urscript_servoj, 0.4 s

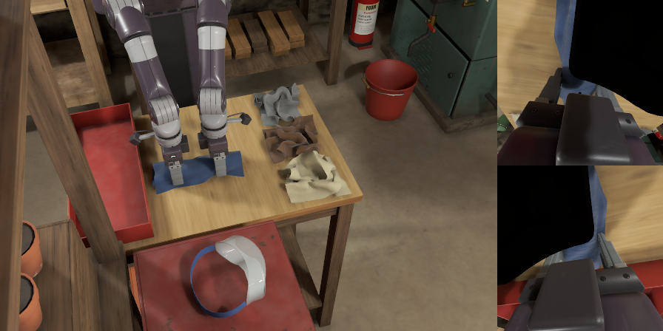R joints -12 85 9 40 0 46 -77, 586 -78 818, 1 1 -100, 100 -2 1, 65. L joints -16 98 -15 48 0 47 -75, 589 42 818, 1 0 -100, -100 2 -1, 63. Torso joints 813. Base. Camera 1568 -89 1874, -66 15 -74, 25 97 -3
servoj([-0.2079, 1.4788, 0.1654, 0.6903, 0.0050, 0.7978, -1.3454]) # right
rq_move(78) # right
servoj([-0.2733, 1.7122, -0.2567, 0.8442, -0.0048, 0.8265, -1.3130]) # left
rq_move(84) # left
set_torso([0.813])
set_base([0.000, 0.000, 0.0000])

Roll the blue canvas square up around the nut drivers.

servoj([-0.2049, 1.5275, 0.1279, 0.6385, 0.0058, 0.8366, -1.3495]) # right
rq_move(83) # right
servoj([-0.2690, 1.7423, -0.2643, 0.7864, -0.0023, 0.8563, -1.3178]) # left
rq_move(88) # left
set_base([0.000, 0.000, 0.0001])
